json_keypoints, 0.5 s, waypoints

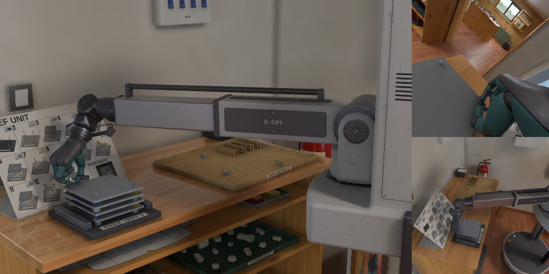R 839 128 93, 1 -2 -100, 17 99 -2, 0, tips 18 35 104, 19 59 104, 7 32 73, -8 29 67, -17 31 59. Base. Camera -170 1301 627, 43 -87 -25, -90 -44 -1
{"arm": {"points": [838.0, 131.0, 212.8, 837.4, 118.2, 93.1, 840.8, 137.9, 92.7], "thumb": [17.8, 34.9, 104.3], "index": [19.4, 59.5, 104.3], "middle": [6.6, 32.4, 72.8], "ring": [-7.7, 28.7, 66.6], "little": [-16.8, 31.1, 58.9]}, "base": [0.0, 0.0, 0.000]}

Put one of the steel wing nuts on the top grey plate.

{"arm": {"points": [838.3, 131.1, 211.7, 836.6, 113.5, 92.1, 841.7, 143.0, 91.4], "thumb": [16.8, 24.0, 105.3], "index": [18.0, 68.3, 105.5], "middle": [6.6, 33.4, 79.8], "ring": [-8.5, 30.1, 71.9], "little": [-17.7, 30.9, 64.8]}}
